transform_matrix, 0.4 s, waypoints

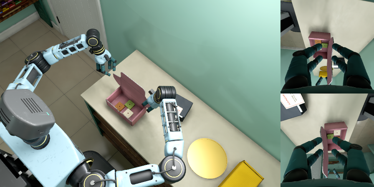R 524 -118 210, 2 35 -94, -100 10 2, 24, tips 18 -20 131, 19 20 131, -19 20 131, -19 -20 131. L 524 181 208, 0 -33 -94, 100 7 -2, 24, tips 19 20 131, 19 -20 131, -19 -20 131, -19 20 131. Base. Camera 111 -406 1270, 35 30 -89, 66 -75 1
right matrix: -0.096 -0.995 0.017 0.524 -0.933 0.096 0.347 -0.118 -0.347 0.017 -0.938 0.210; gripper: 0.024; thumb: 0.018 -0.020 0.131; index: 0.019 0.020 0.131; middle: -0.019 0.020 0.131; ring: -0.019 -0.020 0.131
left matrix: -0.070 0.998 0.000 0.524 0.940 0.066 -0.335 0.181 -0.334 -0.024 -0.942 0.208; gripper: 0.024; thumb: 0.019 0.020 0.131; index: 0.019 -0.020 0.131; middle: -0.019 -0.020 0.131; ring: -0.019 0.020 0.131
base: 0.000 0.000 0.000

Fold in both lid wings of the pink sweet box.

right matrix: -0.006 -1.000 0.004 0.539 -0.933 0.007 0.359 -0.124 -0.359 -0.002 -0.933 0.211; thumb: 0.018 -0.019 0.131
left matrix: 0.002 1.000 -0.005 0.539 0.935 -0.004 -0.356 0.167 -0.356 -0.004 -0.935 0.209; middle: -0.019 -0.021 0.131
